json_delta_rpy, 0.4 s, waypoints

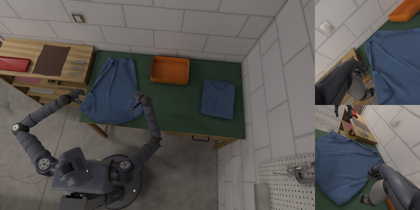R 595 -222 996, 3 1 -100, 73 68 3, 52, tips 15 13 124, 21 80 125, 4 80 125, -13 80 121, -27 83 109. L 594 217 987, 3 -1 -100, -99 15 -3, 42, tips 14 -18 124, 21 -75 125, 4 -76 125, -13 -76 122, -28 -78 109. Base. Camera 42 -410 2361, 36 2 -93, 7 -100 0

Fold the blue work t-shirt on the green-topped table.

{"right": {"position": {"x": 4.5, "y": -13.8, "z": -70.9}, "rotation": {"roll": -0.7, "pitch": 1.9, "yaw": 27.6}, "thumb": {"thumb_x": 0.0, "thumb_y": -0.2, "thumb_z": 0.0}, "index": {"index_x": -0.4, "index_y": 0.0, "index_z": -0.4}, "middle": {"middle_x": 0.0, "middle_y": 0.1, "middle_z": 0.0}, "ring": {"ring_x": 0.0, "ring_y": 0.2, "ring_z": 0.0}, "little": {"little_x": 0.0, "little_y": 0.1, "little_z": 0.0}}, "left": {"position": {"x": 4.8, "y": 12.2, "z": -73.0}, "rotation": {"roll": 0.3, "pitch": 1.8, "yaw": 1.1}, "thumb": {"thumb_x": 0.1, "thumb_y": 0.3, "thumb_z": 0.0}, "index": {"index_x": -0.1, "index_y": 0.4, "index_z": 0.2}, "ring": {"ring_x": 0.0, "ring_y": 0.2, "ring_z": 0.0}, "little": {"little_x": 0.0, "little_y": 0.2, "little_z": 0.0}}, "base": {"forward": 0.1, "left": 0.0, "turn_left": 0.0}}
